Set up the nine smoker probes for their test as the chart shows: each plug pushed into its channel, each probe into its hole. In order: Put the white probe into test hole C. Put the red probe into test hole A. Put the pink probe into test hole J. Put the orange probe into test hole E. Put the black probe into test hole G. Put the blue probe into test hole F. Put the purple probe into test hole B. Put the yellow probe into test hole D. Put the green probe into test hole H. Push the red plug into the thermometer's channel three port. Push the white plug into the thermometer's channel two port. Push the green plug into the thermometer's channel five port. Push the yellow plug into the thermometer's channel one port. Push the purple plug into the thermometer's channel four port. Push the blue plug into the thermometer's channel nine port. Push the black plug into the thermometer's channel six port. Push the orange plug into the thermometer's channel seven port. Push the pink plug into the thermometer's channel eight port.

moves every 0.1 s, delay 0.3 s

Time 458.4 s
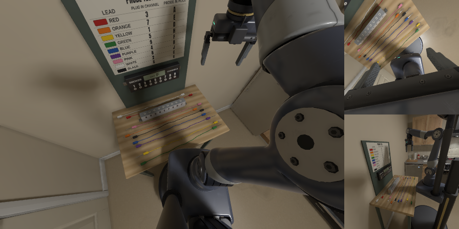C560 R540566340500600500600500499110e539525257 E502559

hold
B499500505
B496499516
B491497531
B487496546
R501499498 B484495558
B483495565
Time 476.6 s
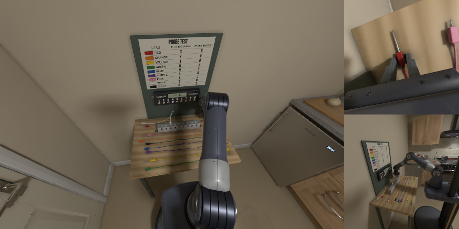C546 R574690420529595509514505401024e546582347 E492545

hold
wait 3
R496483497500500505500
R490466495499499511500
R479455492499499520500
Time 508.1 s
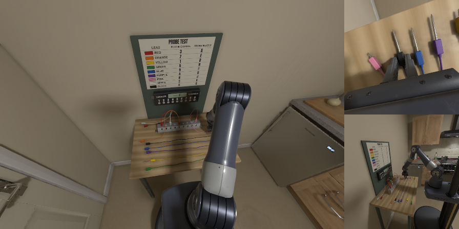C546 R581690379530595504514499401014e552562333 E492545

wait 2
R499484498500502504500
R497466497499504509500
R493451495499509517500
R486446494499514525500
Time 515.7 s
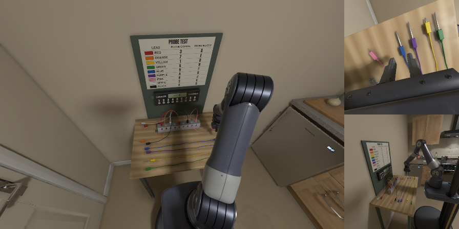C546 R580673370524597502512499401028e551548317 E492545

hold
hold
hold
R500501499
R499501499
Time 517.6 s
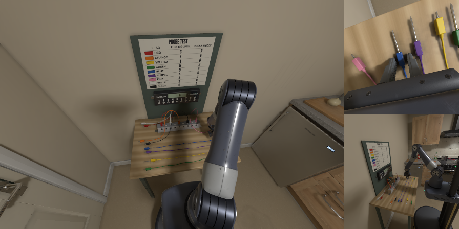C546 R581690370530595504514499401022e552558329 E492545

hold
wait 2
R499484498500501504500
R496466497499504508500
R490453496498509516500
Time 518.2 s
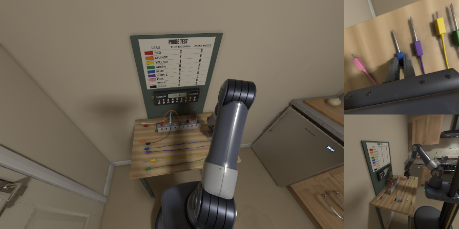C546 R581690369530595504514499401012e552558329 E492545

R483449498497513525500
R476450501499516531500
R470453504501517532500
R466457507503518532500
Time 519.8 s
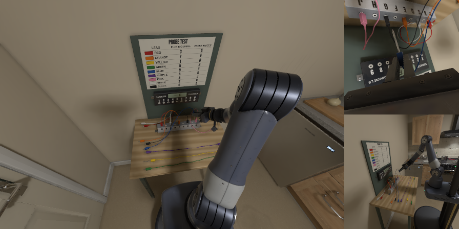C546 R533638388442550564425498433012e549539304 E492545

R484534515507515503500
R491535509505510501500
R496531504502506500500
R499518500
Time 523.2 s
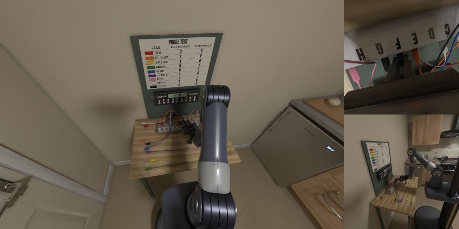C546 R521672399466530589407499464012e541570341 E492545

hold
R501498499
hold
R501498499500500500510
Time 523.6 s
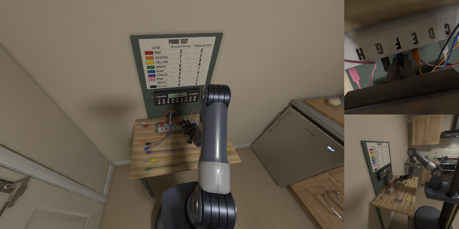C546 R521672399466532589406499465012e540569340 E492545

R501498499500500500506
hold
hold
R500498498
R502488492499499500500
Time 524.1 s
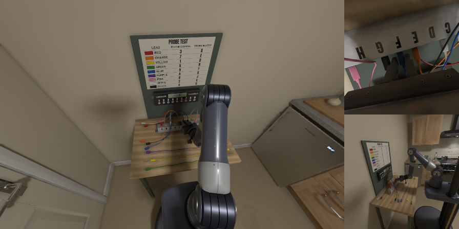C546 R521672399466531589406499465018e540569340 E492545

R504476484498496500500
R506467474495489500500
R506465467492483499510
R508470466491481497500
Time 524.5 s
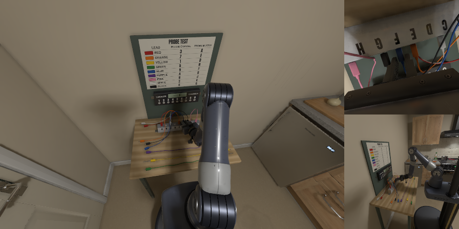C546 R522668396465533588407499463018e541566338 E492545

R510477469490480496500
R514483472489479494500
R517487474489479492500
R522491476488478489500
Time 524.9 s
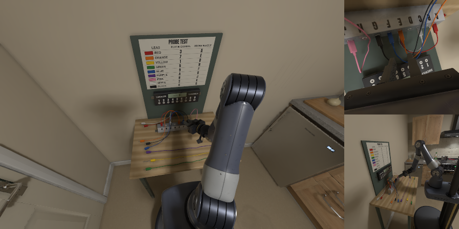C546 R525655384447542573418496443028e548549321 E492545

R527494477487476486500
R533499480487476482500
R538503482488476479500
R542508486489477476500
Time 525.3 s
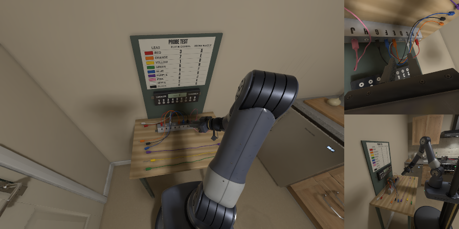C546 R533649373434560545440494421028e552542307 E492545

R545512490491478473500
R546515492493479471500
R547519494495481470500
R547523494497483469500
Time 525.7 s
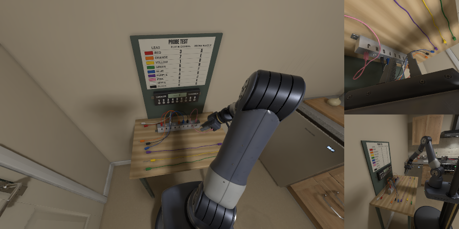C546 R549651366448584512468494405028e553541305 E492545

R547527494499483468500
R544532493501484468500
R540536492502486470500
R529538493503490477500
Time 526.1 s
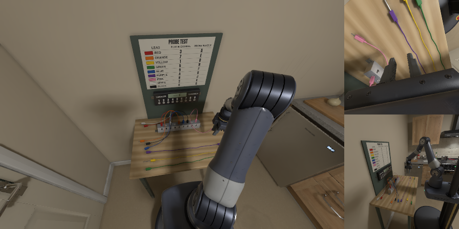C546 R570660363489599498494497400028e552542308 E492545

R516535495503494485500
R506522497501497492500
R501508499
hold
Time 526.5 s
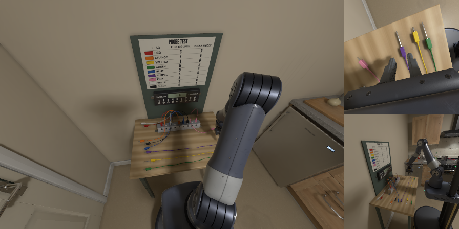C546 R584675360526597502511499401028e552546315 E492545

hold
R500512499501500500500
R500523499
R500525499
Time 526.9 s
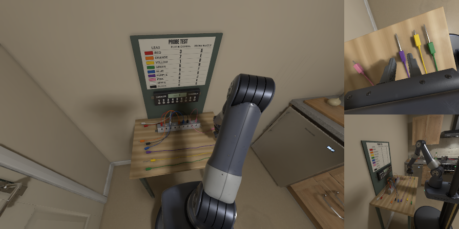C546 R585679360530595503512499401028e553549319 E492545

R500520500
R500512500
R500505499501500500472
hold
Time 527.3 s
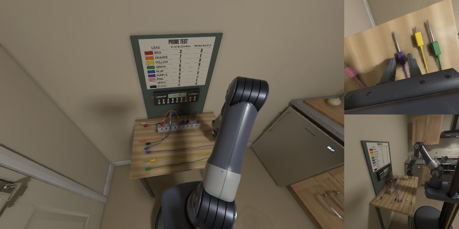C546 R585688360530595503512500401028e555554323 E492545

hold
hold
hold
hold
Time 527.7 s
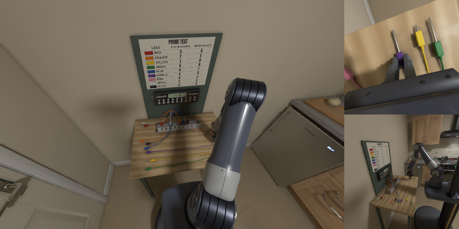C546 R585690360530595504512500401013e556556326 E492545

R497484500497495499500
R493468499494488497500
R486461498491480494500
R479462498488473492500
R474466499486469491500
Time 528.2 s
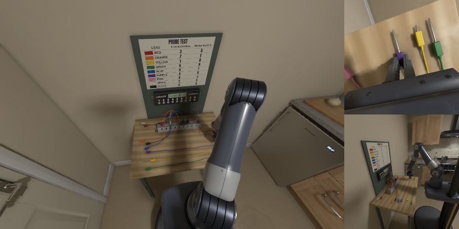C546 R585688360530595503515498401012e554554324 E492545

R473470501486469491500
R471473502486468490500
R470476503487469489500
R468478504487469489500
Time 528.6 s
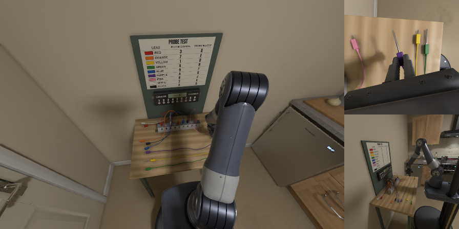C546 R577672359540592501550480416012e544545315 E492545

R467479505487469489500
R467480506487469488500
R468481507487470488500
R467483508487470487500
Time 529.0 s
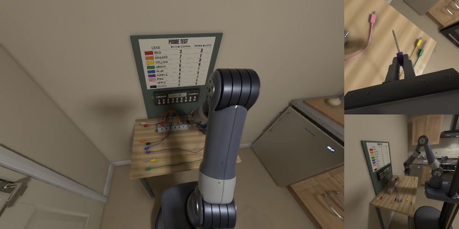C546 R563661361553585506577456454012e533541309 E492545

R467484509488470487500
R467485510488470486500
R467486510488470485500
R467488511489470485500
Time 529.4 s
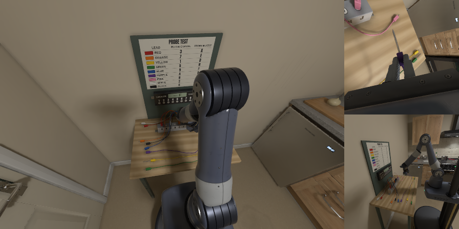C546 R549653364562576517577436502012e524539305 E492545

R468489512489471485500
R469490512489471484500
R469491512490471483500
R470492513491471482500
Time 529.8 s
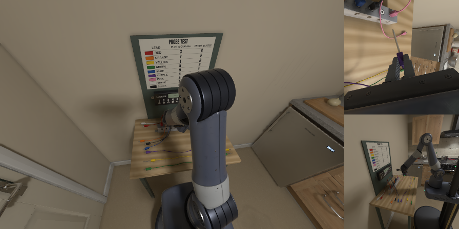C546 R534647369566566535550426545012e517539302 E492545

R471494514491471481500
R472496514492471481500
R472497514493471480500
R473498514493472480500
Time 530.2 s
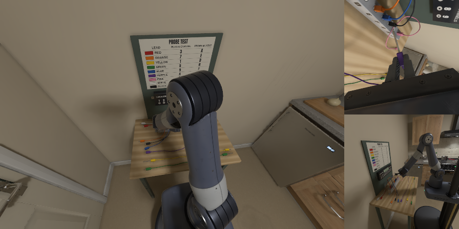C546 R520643374563556554505428569012e510540301 E492545

R474499515494472479500
R475502516495472479500
R476504515496473478500
R477507515497473478500
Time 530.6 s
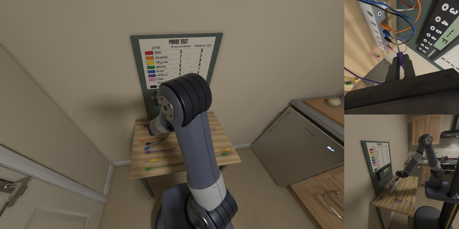C546 R508641380550547573454443568012e506542302 E492545

R478511515499473478500
R480517515500473477500
R482522515501475478500
R488526510501482485500
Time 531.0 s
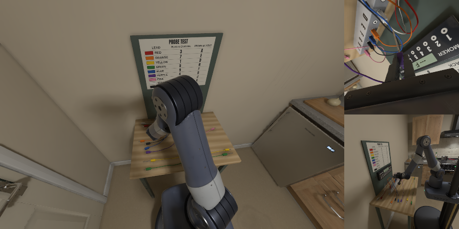C546 R497644387531539587415470543012e502545306 E492545

R495526505501490492500
R499516502500496497500
R501505500500499499500
hold
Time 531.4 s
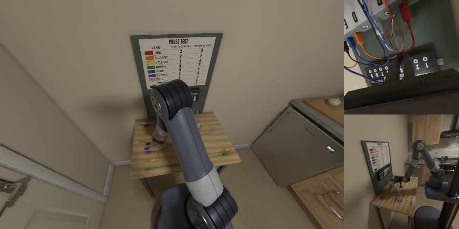C546 R489653393509532594401498510012e499553316 E492545

R501499499
R501499500
hold
hold
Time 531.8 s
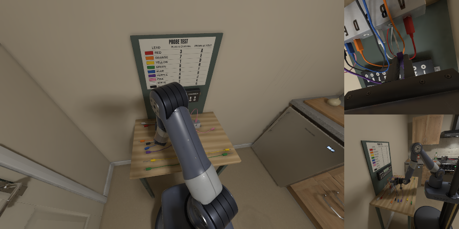C546 R488657394507532595400501506012e497557319 E492545

hold
R501500499
R502502499500500501500
R502507499
R501509500
R500506500
hold
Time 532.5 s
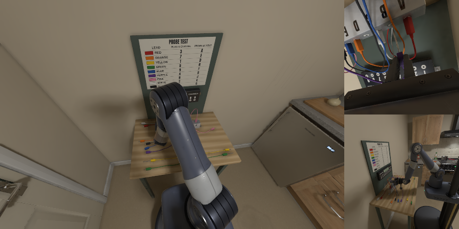C546 R488658394507532595400501507012e497557319 E492545

hold
hold
hold
hold
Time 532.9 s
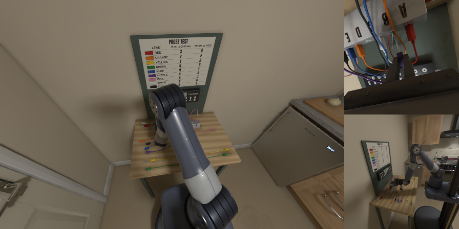C546 R488661394506532594400501507012e496559321 E492545

R502499500
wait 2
R502508500
R502518500
R502523500
R502522499
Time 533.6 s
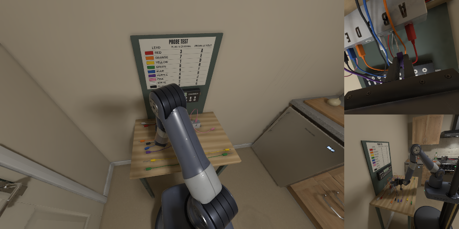C546 R488661394506532594400500506012e496559321 E492545

R502520499
R502519500
R502513500
R502509499
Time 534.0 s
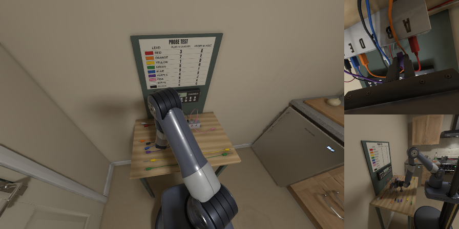C546 R488668394506530595400500506012e493566326 E492545

hold
hold
R502502500
R502498500
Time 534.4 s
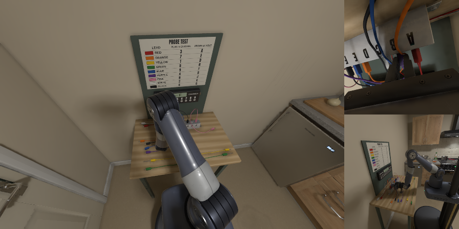C546 R488672394506531595400500507012e491570328 E492545

hold
hold
R502498499500500500510
R502498499500500500506
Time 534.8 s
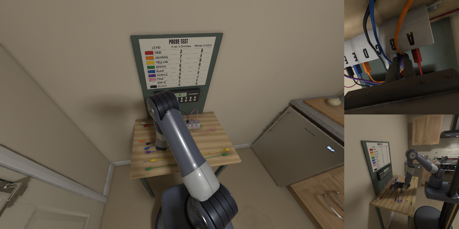C546 R489672394506532595400500506012e492569328 E492545

hold
R501499499
R501497498
R501486491498502500500
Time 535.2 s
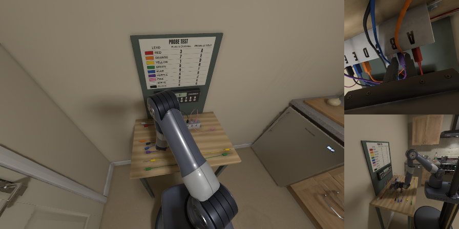C546 R489672394506532595400500506018e492569328 E492545

R502474483496505500500
R505467474491512500500
R508467467486518501510
R507472464484520503500
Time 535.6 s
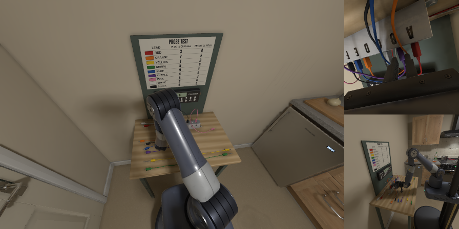C546 R489668391508534594400501509018e492566325 E492545

R505478465483520505500
R503483465482521507500
R501486463480523509500
R498490460478524513500
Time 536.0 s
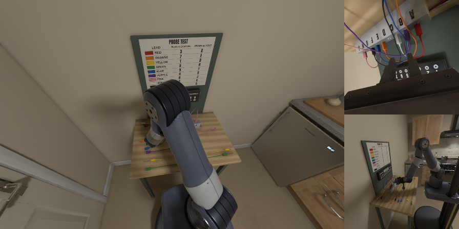C546 R491655378529551581406502533028e497548307 E492545

R494493459478525516500
R490498460479525519500
R486504462481525522500
R482510464483524524500
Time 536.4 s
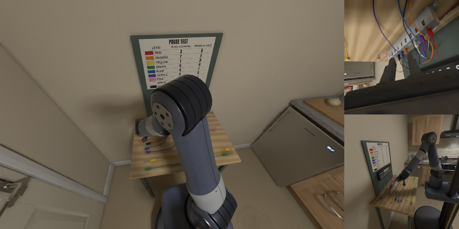C546 R490649362541577550421502562028e504539295 E492545

R479515466484523526500
R476523467486523527500
R475530470488522528500
R476537474491519527500
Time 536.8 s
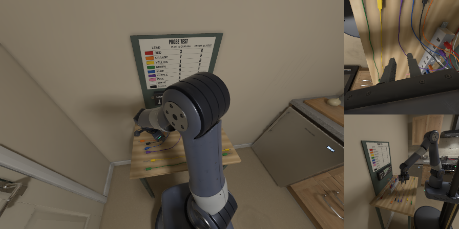C546 R483652345524596514448500585028e510536291 E492545

R479541479493516525500
R486542485495512519500
R493539492497507513500
R498525496
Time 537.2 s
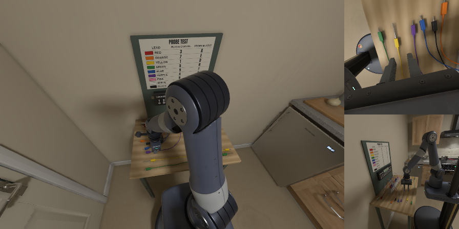C546 R472666333486599497476500597028e511537295 E492545

R501510499499501502500
R501501499500501501500
hold
hold
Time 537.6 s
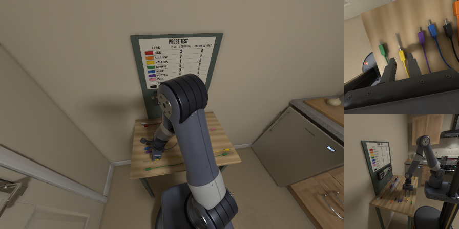C546 R470679330470595495485500599028e506544306 E492545

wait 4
R501500500
hold
hold
R500511499
R499523498
R500525499
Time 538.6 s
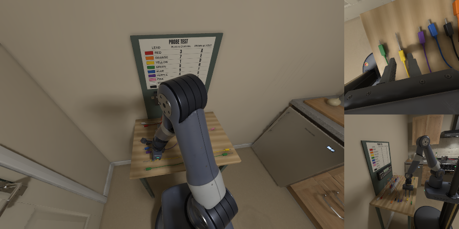C546 R470679330470595495486500599028e505544306 E492545

R501519500
R501511500
R501505499500500500472
hold
